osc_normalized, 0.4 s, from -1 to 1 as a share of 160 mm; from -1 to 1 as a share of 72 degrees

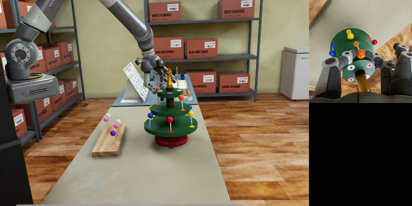R 599 -234 265, 25 -2 -97, 97 4 25, 23, tips 0 -23 176, 30 100 173, 0 23 178, -30 100 174. Base. Camera -308 -1205 580, 65 71 -28, 73 -68 -4

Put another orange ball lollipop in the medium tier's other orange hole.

[-0.002, -0.002, -0.088, 0.000, 0.000, 0.000, 0.89, 0.000, 0.000, 0.000, 0.000, 0.000, 0.000, 0.000, 0.000, 0.000, 0.000, 0.000, 0.000, 0.000, 0.000, 0.000]
